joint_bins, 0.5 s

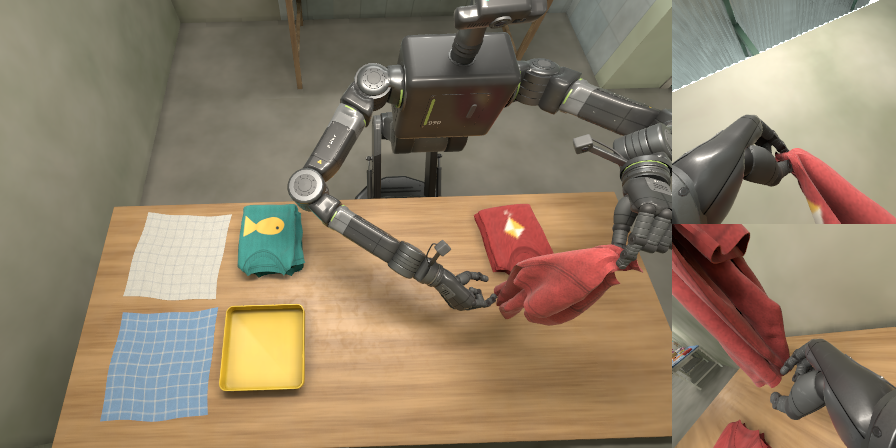R joints 76 36 -79 91 105 -20 45, 552 34 197, -20 91 -38, 98 22 0, 18, tips 15 24 124, 16 70 125, 6 44 75, -10 40 66, -22 39 60. L joints 108 42 -70 100 40 -41 56, 604 93 551, 78 -37 -50, -45 22 -87, 0, tips 16 -39 123, 16 -56 125, 7 -45 63, -10 -43 56, -22 -42 51. Torso joints 266. Base. Camera 770 -342 1074, -42 1 -91, 4 100 -1

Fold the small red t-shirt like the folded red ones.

145 123 99 137 28 151 247 51 128 127 128 127 129 128 128 128 128 128 128 128 128 128 128 127 128 128 128 127 128 128 0 128 128 128 128 128 128 128 128 128 128 128 128 128 128 128 129 128 128 128
